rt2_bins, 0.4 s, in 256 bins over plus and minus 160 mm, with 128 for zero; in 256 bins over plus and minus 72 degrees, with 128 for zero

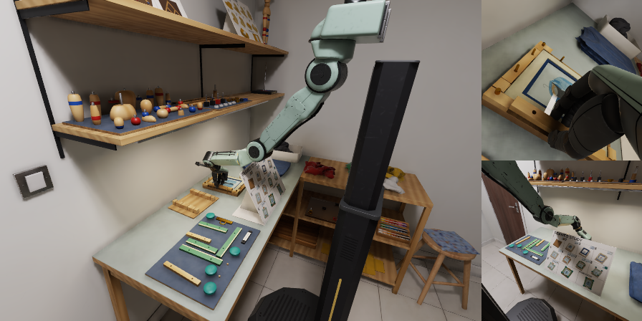R 683 -154 54, 2 -2 -100, 14 -99 2, 14, tips 20 39 149, 31 72 150, 9 73 149, -13 52 67. Base. Camera -126 842 741, 50 -78 -38, -83 -55 3

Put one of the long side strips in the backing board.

0 128 128 126 128 128 128 226 127 121 130 129 132 129 128 131 129 128 128 128 128 128 128
